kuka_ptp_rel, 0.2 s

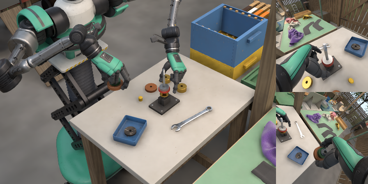R joints 91 57 -57 108 -99 84 -157, 518 -189 1116, -1 0 -100, 90 43 0, 50, tips 15 13 125, 24 78 125, 6 78 126, -10 43 56, -22 42 51. L joints 107 61 -112 117 69 -35 65, 501 104 924, -8 -42 -90, -98 18 1, 53, tips 15 -2 124, 15 -96 125, 6 -43 75, -10 -41 66, -21 -39 60. Torso joints 242. Base. Camera 1348 -825 1941, -57 51 -64, 70 71 -6

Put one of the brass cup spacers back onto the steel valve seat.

R: PTP_REL {A1 -0.04, A2 0.00, A3 -0.01, A4 -0.12, A5 0.01, A6 -0.06, A7 -0.11}
R: GRIP(35.1)
L: PTP_REL {A1 0.21, A2 6.16, A3 -0.05, A4 -0.95, A5 16.01, A6 0.78, A7 -23.47}
L: GRIP(44.7)
L: SET_index({index_x 0.0, index_y 6.1, index_z -0.3})
